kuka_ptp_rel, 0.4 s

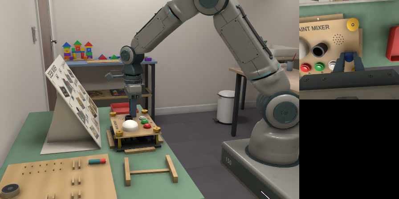R joints 22 29 -23 103 14 51 -51, 445 -321 68, 1 0 -100, -2 -100 0, 21. Torso joints 435. Base. Camera 640 666 423, -25 -93 -29, -97 26 0

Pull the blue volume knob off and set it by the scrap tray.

PTP_REL {A1 2.43, A2 0.89, A3 1.33, A4 -1.91, A5 2.03, A6 3.36, A7 -2.17}
GRIP(11.1)
